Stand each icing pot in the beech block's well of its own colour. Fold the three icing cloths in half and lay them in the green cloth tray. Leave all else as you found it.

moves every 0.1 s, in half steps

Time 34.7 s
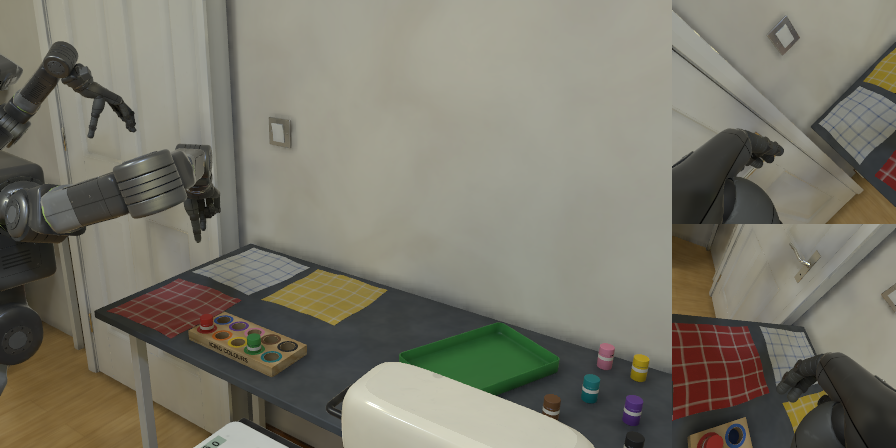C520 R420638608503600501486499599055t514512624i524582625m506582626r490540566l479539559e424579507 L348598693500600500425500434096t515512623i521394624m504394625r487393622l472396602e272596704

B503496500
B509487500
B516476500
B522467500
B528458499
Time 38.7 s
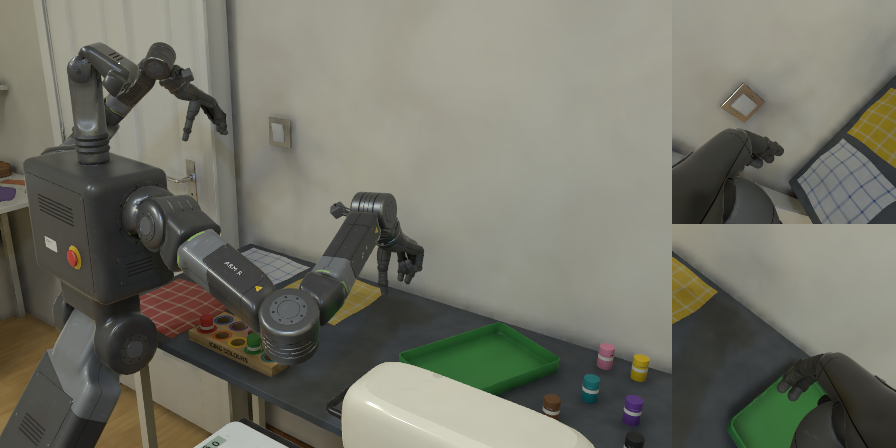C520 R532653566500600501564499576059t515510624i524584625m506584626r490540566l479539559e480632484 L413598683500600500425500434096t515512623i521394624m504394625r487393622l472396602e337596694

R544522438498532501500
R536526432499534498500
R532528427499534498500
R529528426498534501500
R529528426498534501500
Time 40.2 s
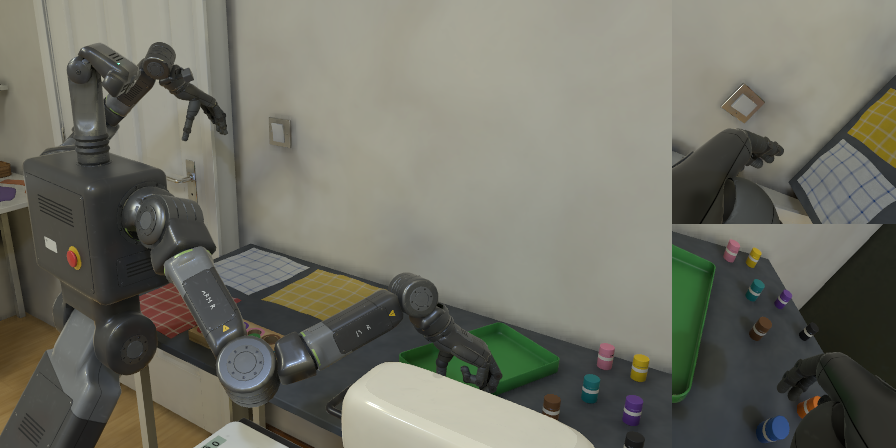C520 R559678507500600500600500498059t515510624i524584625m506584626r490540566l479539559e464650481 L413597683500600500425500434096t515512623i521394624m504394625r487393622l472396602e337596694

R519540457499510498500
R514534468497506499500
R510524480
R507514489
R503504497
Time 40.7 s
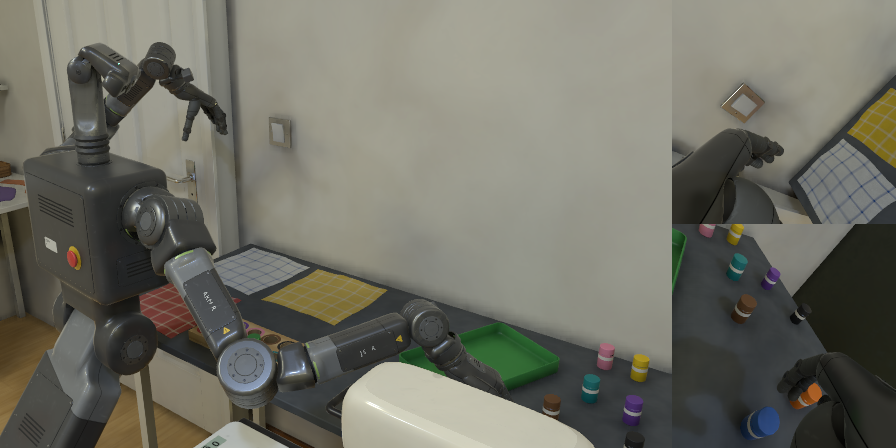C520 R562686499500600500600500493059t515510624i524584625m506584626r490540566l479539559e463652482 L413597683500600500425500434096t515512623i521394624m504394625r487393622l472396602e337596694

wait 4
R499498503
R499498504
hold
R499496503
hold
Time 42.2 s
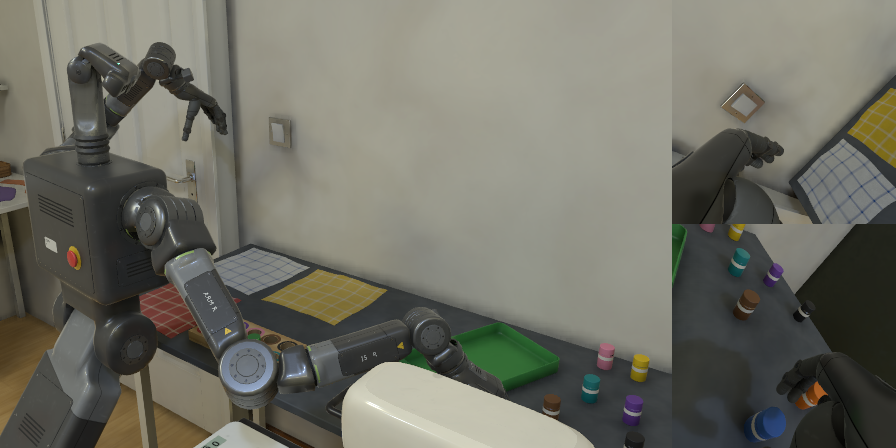C520 R563691499500600500600500493053t515513624i524582625m506581625r490540566l479539559e464653483 L413597683500600500425500434096t515512623i521394624m504394625r487393622l472396602e337596694

R500528500t500507500i500496500m500496500r500500498l500500499
R501520502t500501500i500499500m500499500r499500500l500500501
R501512502t500506499i500496500m500497499r500500499l500500499
Rt500498500i500499500m501500500r500500501l500500501
hold
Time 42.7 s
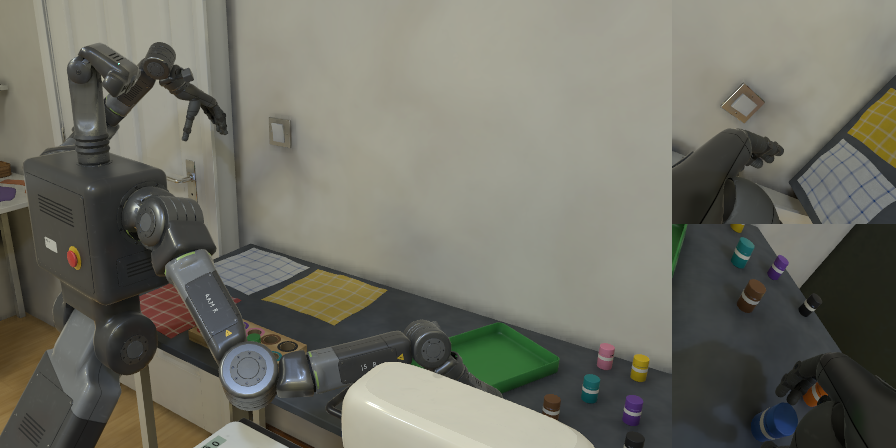C520 R564696499500600499600500493045t515518624i524578625m506578625r490540565l479539559e463655484 L413597683500600500425500434096t515512623i521394624m504394625r487393622l472396602e337596694

hold
Rt500503500i500497500m500497500
Rt500505500i500495500m500495500
Ri500495500
Rt500504500i500495500m500495500
Rt500504500i500495500m500495500
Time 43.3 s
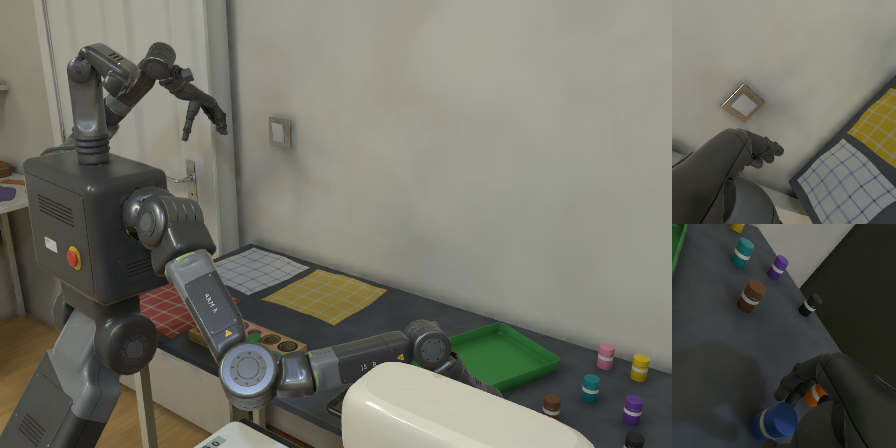C520 R564696499500600499600500493038t515520624i524573625m507573625r490540566l479539560e463655484 L413597683500600500425500434096t515512623i521394624m504394625r487393622l472396602e337596694

Rt500504500i500495500m500495500
Rt500504500i500495500m500495500
Rt500504500i500495500m500495500
Rt499504500i500495500m500495500
Rt499500500i500495500m499500500
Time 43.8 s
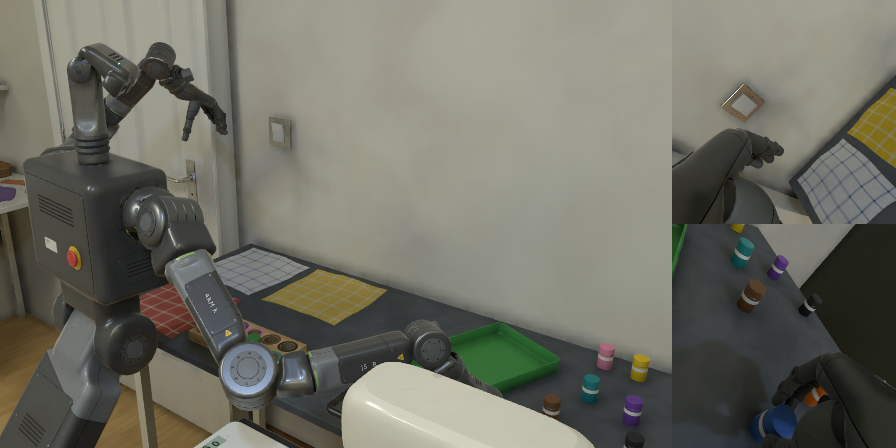C520 R564696499500600499600500493027t515524625i524566626m507567626r490540566l479539560e463655484 L413597683500600500425500434096t515512623i521394624m504394625r487393622l472396602e337596694

Rt500505499i500498499m499498499
Rt501513497i499496499m500495498r500500497l500500498
Rt502518495i499495498m500493497
Rt501513497m500494498r500500497l501500497
Rt501513497i499493498m500492498r500500497
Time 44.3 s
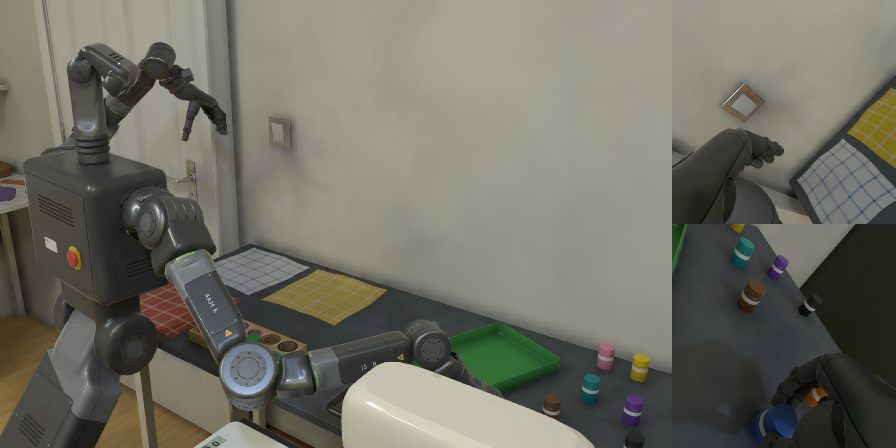C520 R564696499500600499600500493025t515526624i524565625m506567625r490540563l479539557e463655484 L413597683500600500425500434096t515512623i521394624m504394625r487393622l472396602e337596694

Rt501512497r500500497l501501498
Rr500500497l500500498
hold
Rr500500497l500500498
R498496501
R498488501
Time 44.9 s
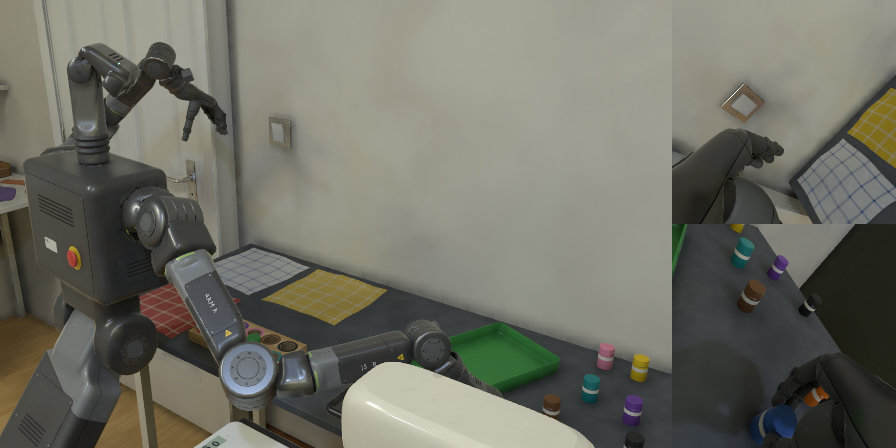C520 R564696499500600499600500493025t515525624i524564625m507566626r490540559l479540554e463655484 L413597683500600500425500434096t515512623i521394624m504394625r487393622l472396602e337596694

R499476503t501513497r500501498l500501498
R499460503
R499448503
R495440510500496500500r499501499l500501499
R488438521500492500500
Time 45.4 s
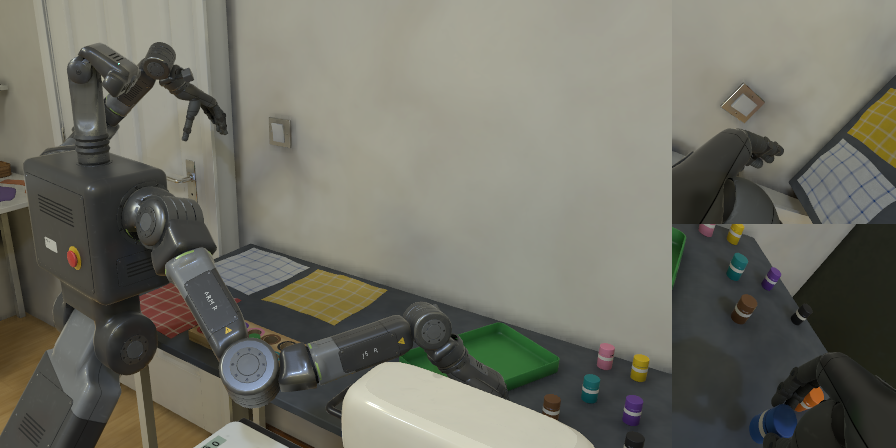C520 R564688499500600500600500493025t515525624i524564625m507566626r491541557l478541552e464652483 L413597683500600500425500434096t515512623i521394624m504394625r487393622l472396602e337596694

R479450537500486500500
R472466552500480500500r500502499e494492489
R464480568501474502500
R459488576501470502500
R458494578500468500500
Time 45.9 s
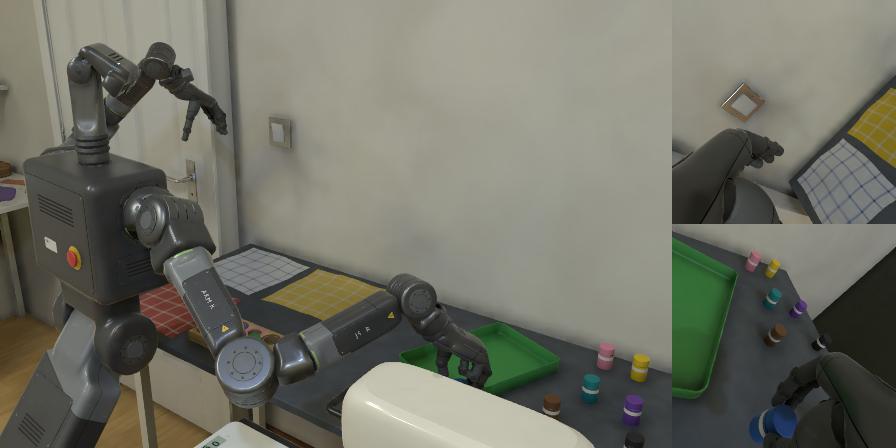C520 R556678514500600500599500514025t515525624i524564625m507566626r490543556l478542551e463651481 L413597683500600500425500434096t515512623i521394624m504394625r487393622l472396602e337596694

R458494578500468500500
R458492580500470500500t502514497m499492497
R458494580501470502500t502515496
R458494578503468501500
R458492578502468499500t501516496i499493498
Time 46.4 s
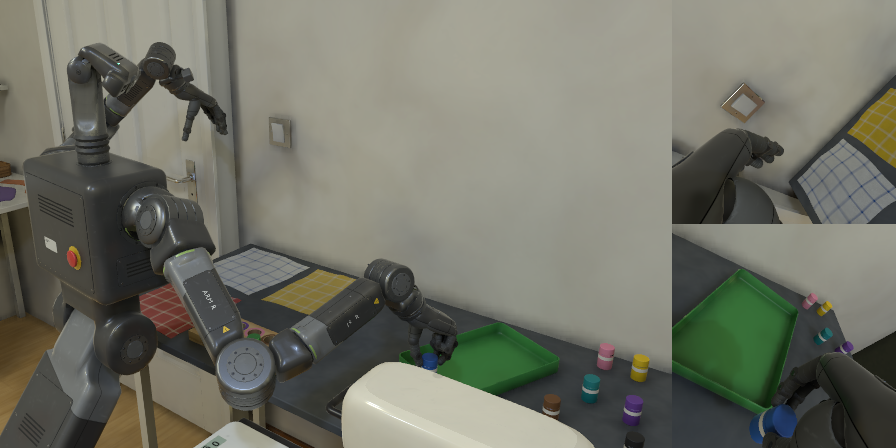C520 R544677535500600500591500542025t516526624i524565625m506566626r490543555l478542551e462652481 L413597683500600500425500434096t515512623i521394624m504394625r487393622l472396602e337596694

R456492579500470500500t500514497
R458492578500470500500
R458494580501468502500t500513497i499494498m500493497e523486505
R458494580501468502500t501515496i499493498m500492497e525484506
R458492578502470499500t501517496e527486512
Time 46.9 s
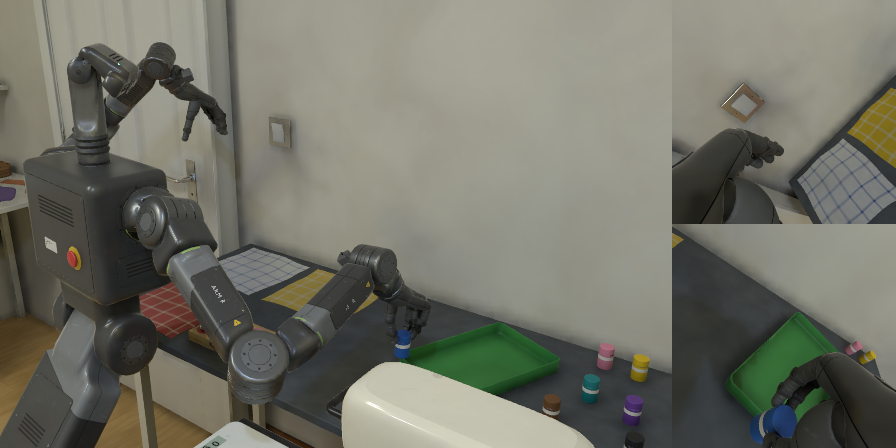C520 R533676556500600499575501566025t516525624i524564625m506566625r490543555l478542551e467649483 L413598683500600500425500434096t515512623i521394624m504394625r487393622l472396602e337596694

R458492578502470499500t501518495i499492498m500491497
R455494577500470500500
R457494572500472500500
R473496545503482501500
R491496516
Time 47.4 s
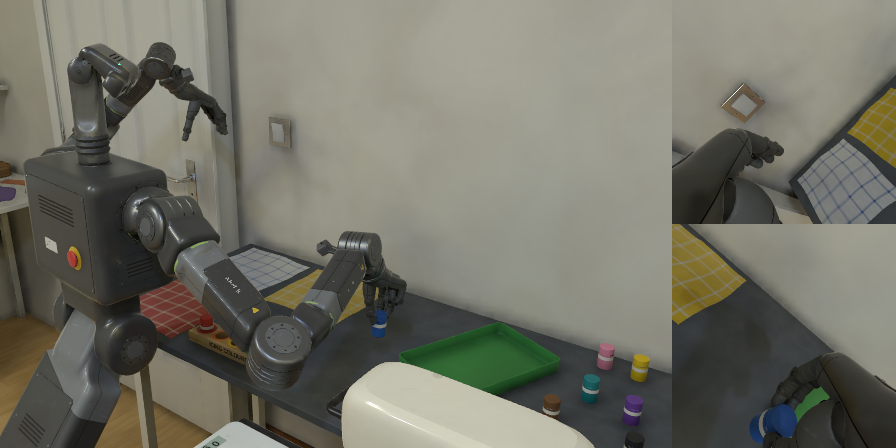C520 R523675574500600499557500582024t516526624i524564625m506566626r490543555l478542551e475646487 L413598683500600500425500434096t515512623i521394624m504394625r487393622l472396602e337596694

Rt500515496i498493498m500492497
R499498498500500500500t500512497i499494498m500493497
R495498504500498500500
R473498526500490500500
R449498548500480500500t501513497i499495499
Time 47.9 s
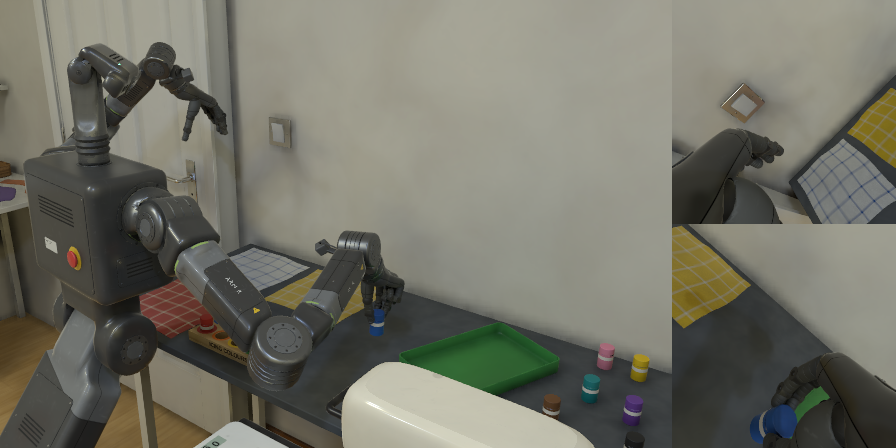C520 R520675577500600500554500584025t515525624i524564625m506566625r490543555l478542551e476646488 L413597683500600500425500434096t515512623i521394624m504394625r487393622l472396602e337596694

R432498554500476500500
R424500548500476500500
R420502545500478500500
R420502543500478500500t501514496i499494498
R420502543500478500500
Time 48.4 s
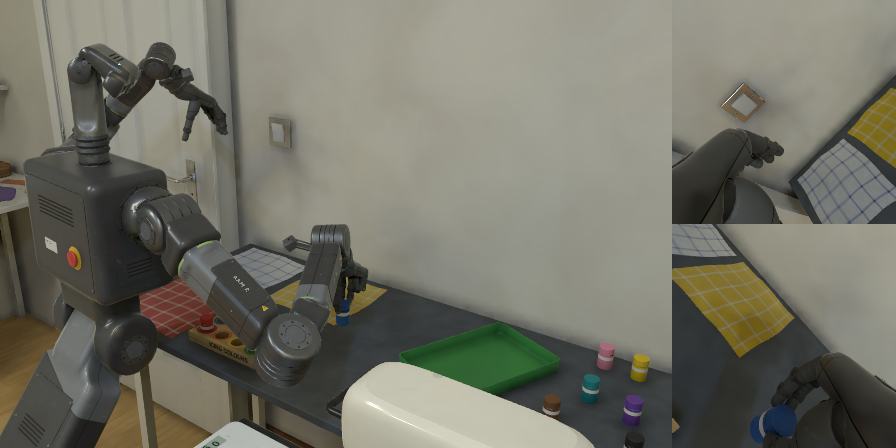C520 R501675589500600499534500594025t516525624i524564625m506566625r490543555l478542551e478648493 L413598683500600500425500434096t515512623i521394624m504394625r487393622l472396602e337596694

R420502543500478500500t501514497
R420502543503478501500
R422502542503478501500e499536545
R420502543500478500500
R420502543500478500500
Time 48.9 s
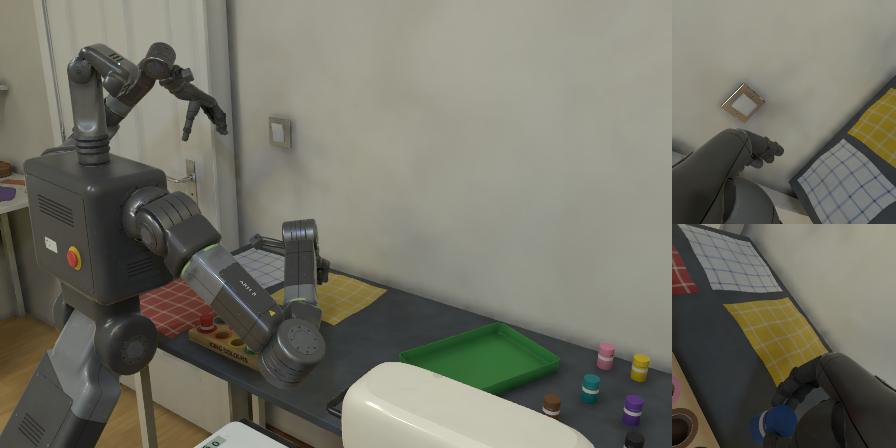C520 R479676601500600500515500599025t516525624i524564625m506566625r490543555l478542551e479656505 L413597683500600500425500434096t515512623i521394624m504394625r487393622l472396602e337596694

R422502542500478500500
R422502542501478502500
R420502543501478502500
R420502543500478500500
R420502543500478500500
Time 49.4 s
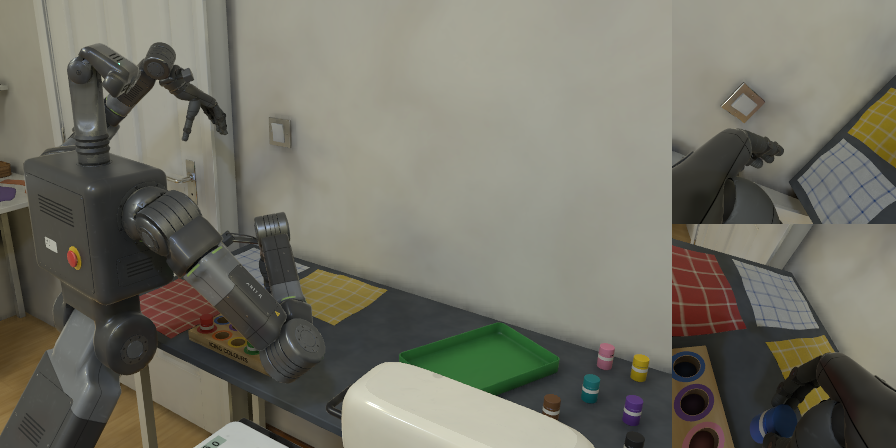C520 R458677612500600500494500600025t516525624i524564625m506566625r490543555l478542551e478665522 L413598683500600500425500434096t515512623i521394624m504394625r487393622l472396602e337596694

R422502542500478500500
R424506537500480500500
R426510530501482502500
R431520516501486502500
R440526504502492499500
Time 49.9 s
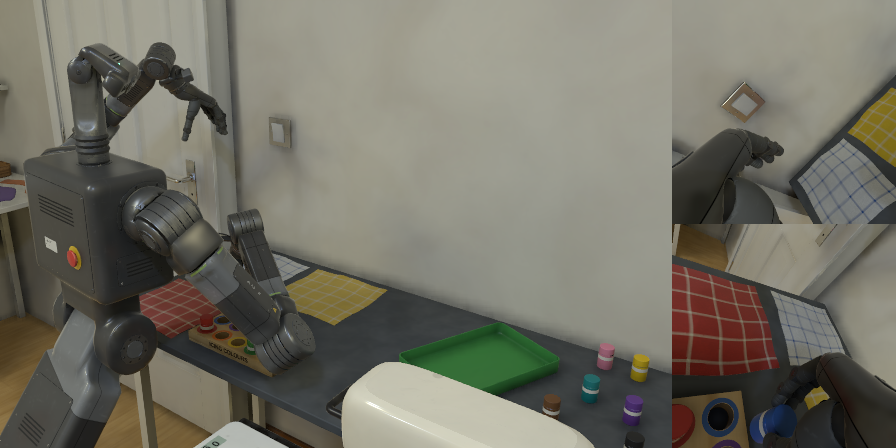C520 R439680621500600500478500597025t516525624i524564625m506566625r490543555l478542551e473672538 L413598684500600500425500434096t515512623i521394624m504394625r487393622l472396602e337596694

R453530493502496499500
R464528489
R477522489
R487512492
R494504496e490506495
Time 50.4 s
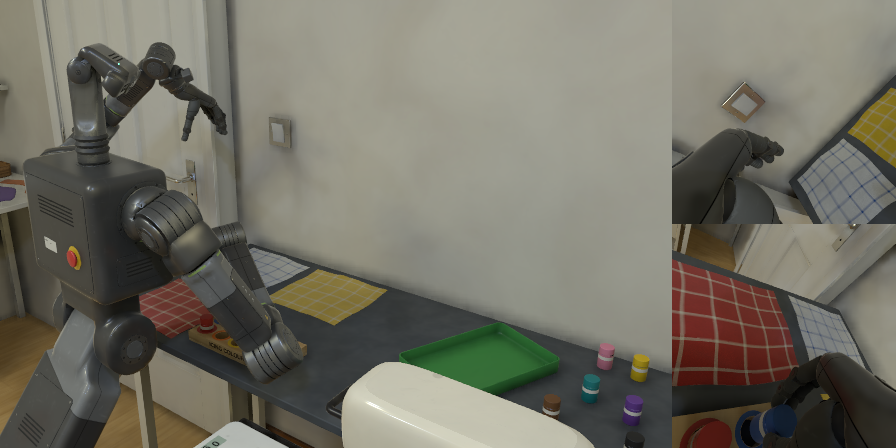C520 R429687620501600500475500597025t516525624i524564625m506566625r490543555l478542551e468676536 L413598683500600500425500434096t515512623i521394624m504394625r487393622l472396602e337596694

hold
hold
hold
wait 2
R503500497
hold
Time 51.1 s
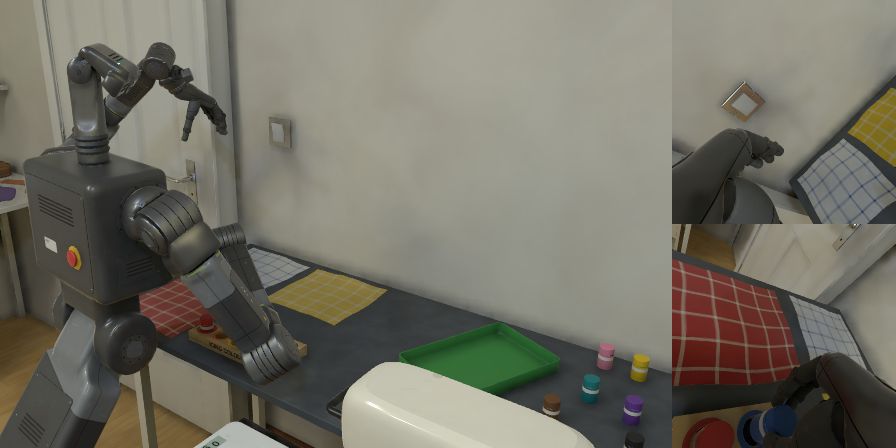C520 R429688619500600500475500597025t516525624i524564625m506566625r490543555l478542551e467676535 L413598683500600500425500434096t515512623i521394624m504394625r487393622l472396602e337596694

hold
hold
R499500496
R497504497499498498500
R497506497
R497508497501500497500
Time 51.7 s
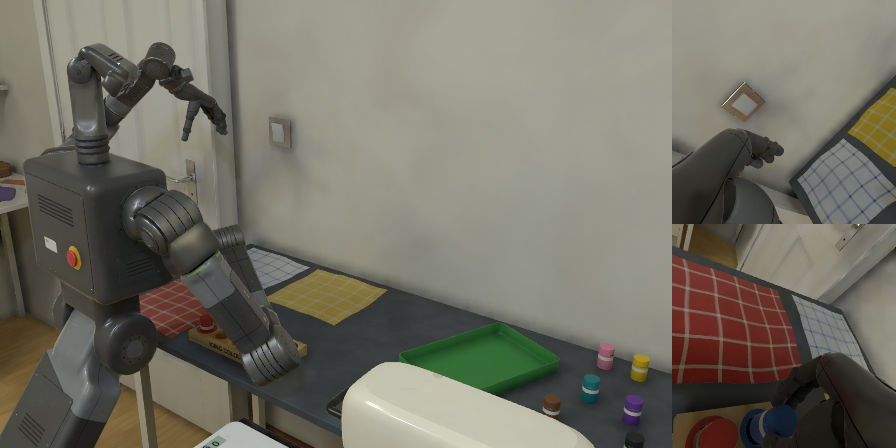C520 R428689619501600500474500597025t516525624i524564625m506566625r490543555l478542551e467676535 L413598683500600500425500434096t515512623i521394624m504394625r487393622l472396602e337596694

R499508496
R499508498
R500508500
R500508500
R501508497
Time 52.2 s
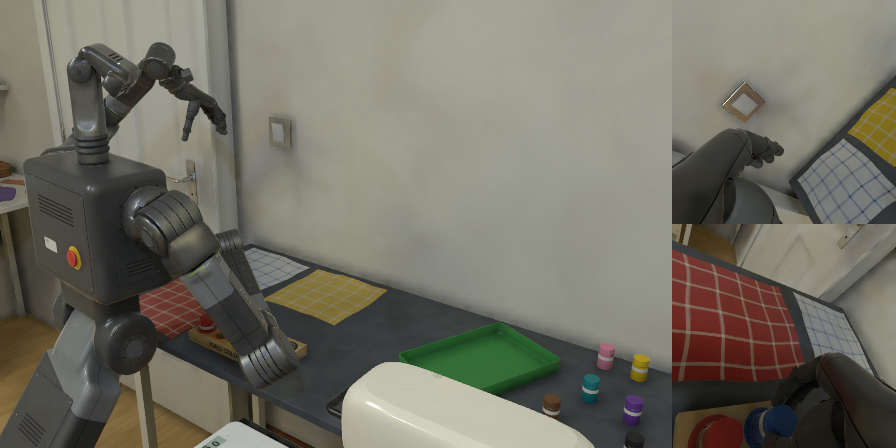C520 R428691619502600500474500597025t516525624i524564625m506566625r490543555l478542551e466677533 L413598683500600500425500434096t515512623i521394624m504394625r487393622l472396602e337596694

R501508497
R501508497
R500508500
R500508500
R500508500
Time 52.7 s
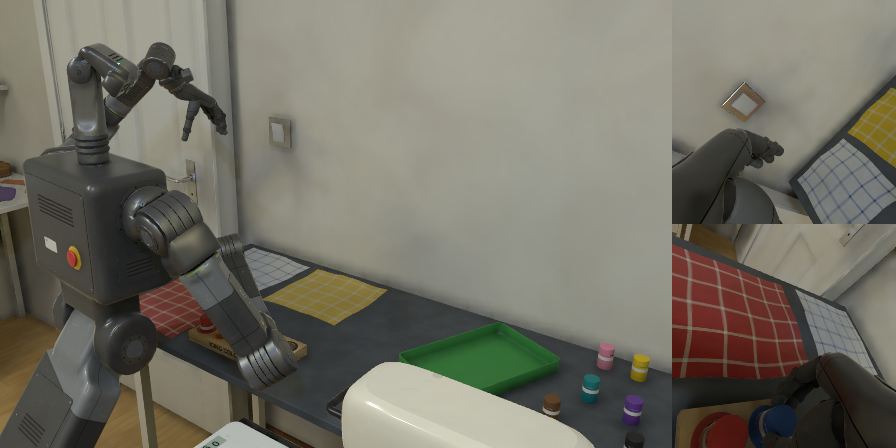C520 R428694619502600500474500597025t516525624i524564625m506566625r490543555l478542551e465677531 L413598683500600500425500434096t515512623i521394624m504394625r487393622l472396602e337596694

R501508497
R501508497
R500508500
R499498498t500516496i498493498m500492497
Rt501517495
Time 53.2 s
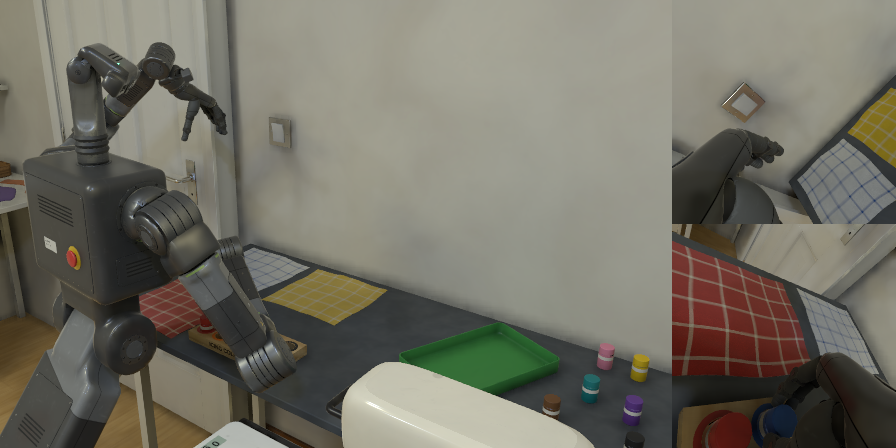C520 R428695619502600500474500597024t515525624i524564625m506566625r490543555l478542551e465677530 L413598683500600500425500434096t515512623i521394624m504394625r487393622l472396602e337596694

hold
Ri499493498
R502498499
hold
Rt501514497i499494499m500493498
Rt500506499i500497499m500497499
Rt500499500i500500499m500501500
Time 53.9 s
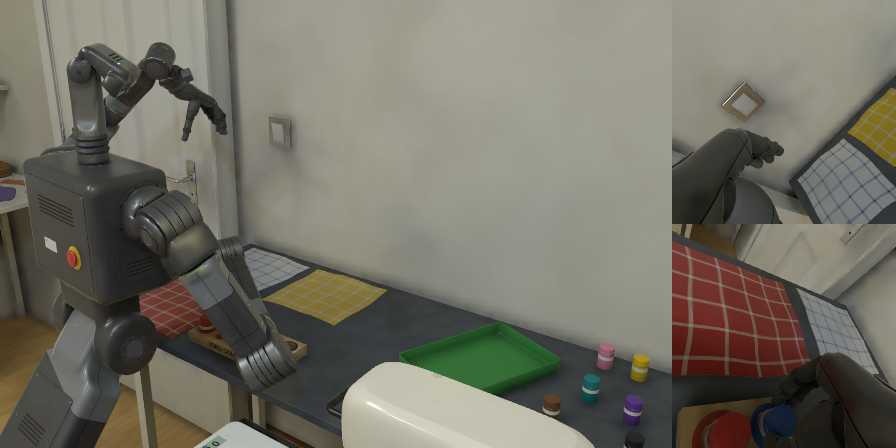C520 R428695619502600500474500597025t515525624i523564625m507566625r490543555l478542551e465677530 L413598683500600500425500434096t515512623i521394624m504394625r487393622l472396602e337596694

Rt500499500i500501500
Rt500499500i500502500m500502500
Rt500498500i500503500m500502500
Rt500496500i500505500m500505500
Rt500493500i500509500m500507500r500499502l500500503
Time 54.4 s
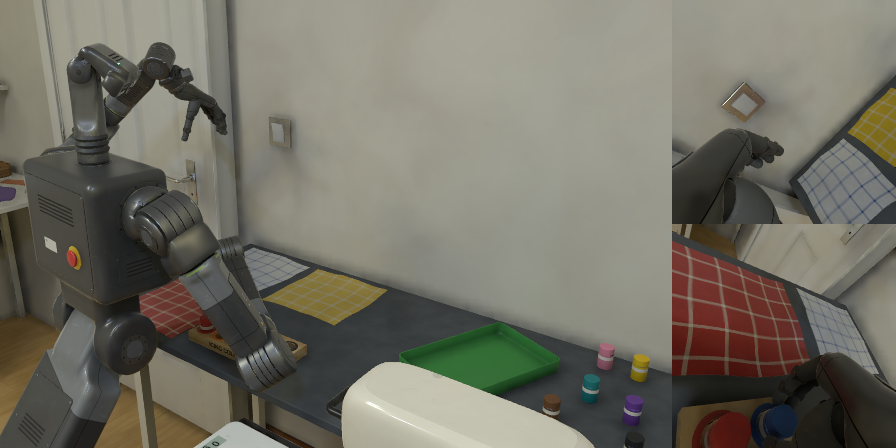C520 R428695619502600500474500597030t515523624i524567625m507569625r490543555l478542551e465677530 L413598683500600500425500434096t515512623i521394624m504394625r487393622l472396602e337596694

Rt500495500m500506500r500498506l500499504
Ri500505500r500498504l501498506
Rr500498506l501499503
Rr500499505
Rl500500502
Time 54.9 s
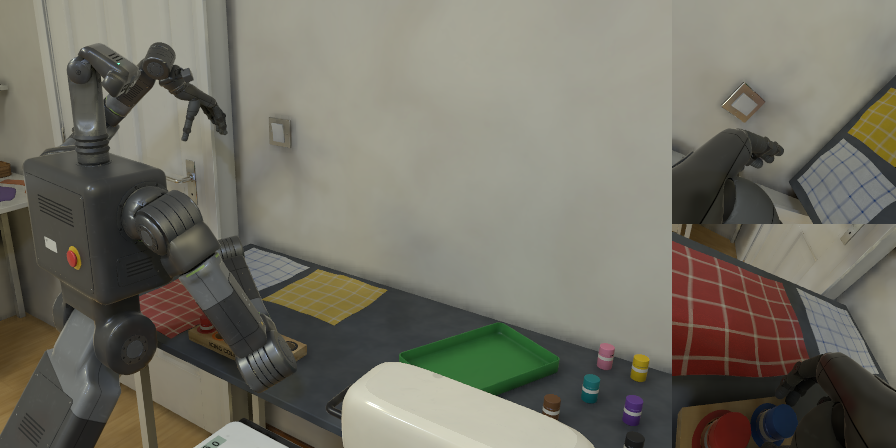C520 R428695619502600500474500597044t515517624i524576625m507576625r490540563l479540556e465677530 L413598683500600500425500434096t515512623i521394624m504394625r487393622l472396602e337596694

hold
Rr500500502
Rr500500501
Rl500499501
hold
R500492500
R500482500i500501500m500501500l501500501
R502466499
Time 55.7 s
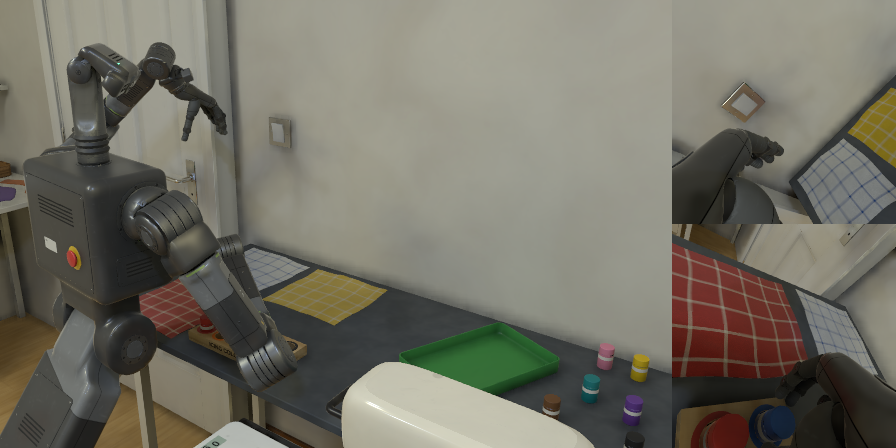C520 R428693619502600501474500597044t515517624i524576625m507576625r490540566l478539559e465677532 L413598683500600500425500434096t515512623i521394624m504394625r487393622l472396602e337596694

R506456500t500499500i500502500m500502500
R520452502
R539454503
R561462504500502500500t500498500i500502500m500502500
R575474503498504501500i500501500m500501500
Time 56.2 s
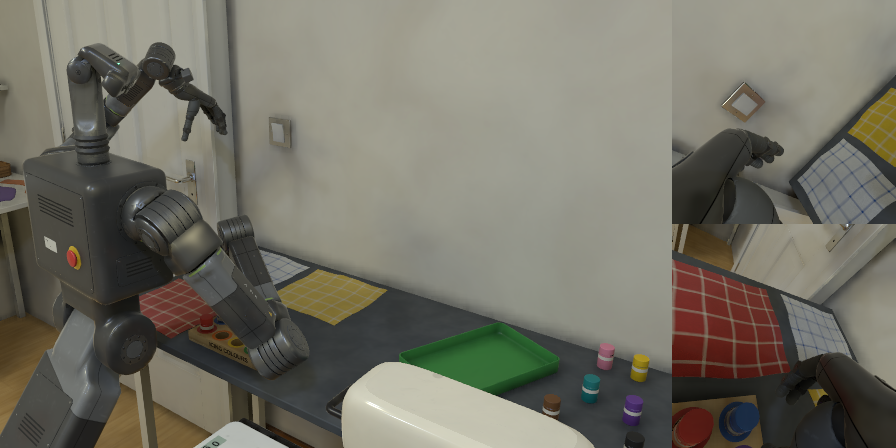C520 R436682620502600500475500597047t515516624i524578625m507578625r490540566l479539560e472673536 L413598684500600500425500434096t515512623i521394624m504394625r487393622l472396602e337596694

R582482492500510500500t500498500i500502500m500502500
R581488478500516500500
R579490466500520500500t500498500
R577492458500524500500i500501500
R578492456500526500500m500501500
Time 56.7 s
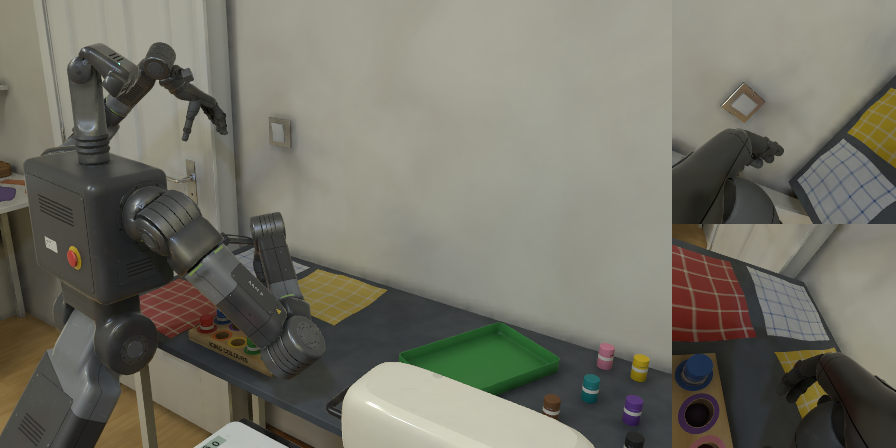C520 R458679614502600500490500600051t515513624i524580625m507580625r490540566l479539560e479665523 L413598683500600500425500434096t515512623i521394624m504394625r487393622l472396602e337596694

R577492454500526500500t500499500i500502500
R578492456500526500500i500501500e503470435
R576492456500526500500t500499500i500501500m499501500e498472441
R576492456500526500500t500499500
R576492456500526500500t500498500i500501500m500502500
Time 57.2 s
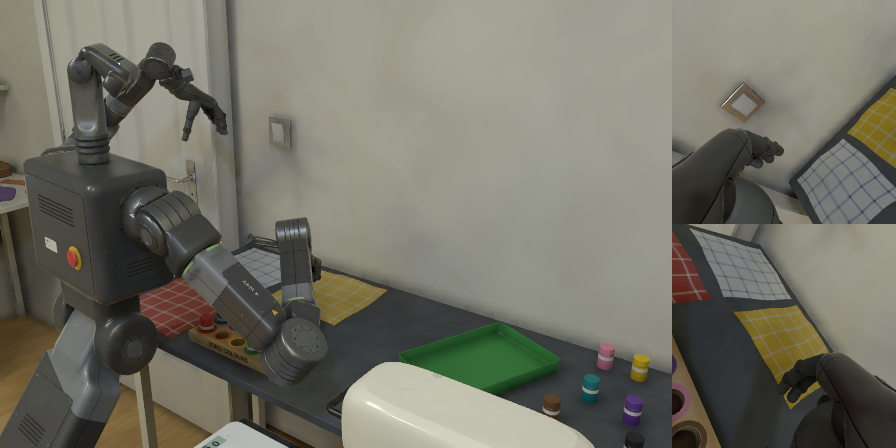C520 R479677602501600500514500599054t515512624i524581625m506581625r490540566l479539560e480656505 L413598683500600500425500434096t515512623i521394624m504394625r487393622l472396602e337596694

R578492456500526500500m500501500
R576492456500526500500i500502500m500501500
R577492458500526500500
R577492458500526500500t500499500m500501500
R576492456498526501500
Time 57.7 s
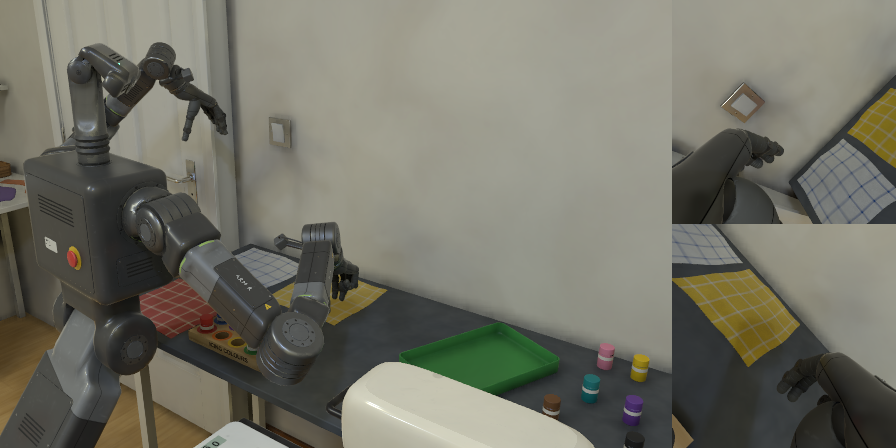C520 R500675591500600500538500593057t515511625i524583625m506583625r490540566l479539560e479647493 L413598683500600500425500434096t515512623i521394624m504394625r487393622l472396602e337596694

R578492456497528499500t500499500i500501500m500501500e493486479
R576492456500526500500m500501500
R573492455500526500500
R567494449499528498500
R559498443499528498500
